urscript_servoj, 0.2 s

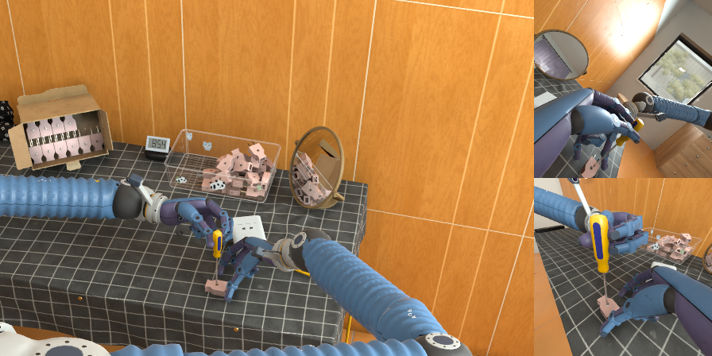R joints 79 66 -94 100 127 -33 -12, 676 -294 627, -31 57 -77, 88 47 -1, 37, tips 15 4 144, 15 78 142, 6 35 80, -9 31 70. L joints 77 16 -91 77 -4 37 158, 673 -272 751, -72 -69 -2, -69 72 -3, 13, tips 17 -27 145, 24 -55 142, 7 -54 142, -9 -29 61. Torso joints 217. Camera -521 -616 1936, 76 15 -64, 22 -97 3
servoj([1.3866, 1.1490, -1.6330, 1.7484, 2.2220, -0.5724, -0.2040]) # right
rq_move(173) # right
set_thumb([0.015, 0.004, 0.144]) # right
set_index([0.015, 0.078, 0.142]) # right
set_middle([0.006, 0.035, 0.080]) # right
set_ring([-0.009, 0.031, 0.070]) # right
servoj([1.3450, 0.2742, -1.5876, 1.3495, -0.0645, 0.6477, 2.7561]) # left
rq_move(226) # left
set_thumb([0.017, -0.027, 0.145]) # left
set_index([0.024, -0.055, 0.142]) # left
set_middle([0.007, -0.054, 0.142]) # left
set_ring([-0.009, -0.029, 0.061]) # left
set_torso([0.217])

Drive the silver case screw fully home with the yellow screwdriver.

rq_move(174) # right
set_middle([0.007, 0.035, 0.080]) # right
servoj([1.2496, 0.3541, -1.4999, 1.5389, -0.0459, 0.3005, 2.6777]) # left
rq_move(255) # left
set_thumb([0.018, -0.057, 0.141]) # left
set_index([0.021, -0.040, 0.136]) # left
set_middle([0.005, -0.041, 0.135]) # left
